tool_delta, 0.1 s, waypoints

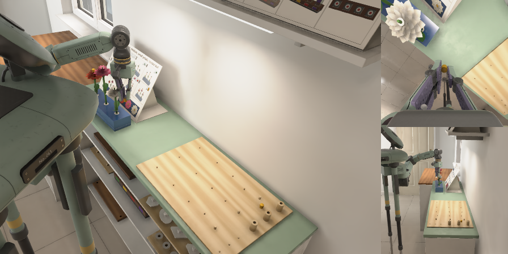R -223 654 1085, 1 100 0, 98 -1 -18, 12. Base. Camera 878, 4 59 81, 100 -7 0

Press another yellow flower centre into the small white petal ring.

R570437479501500505495 B499500500
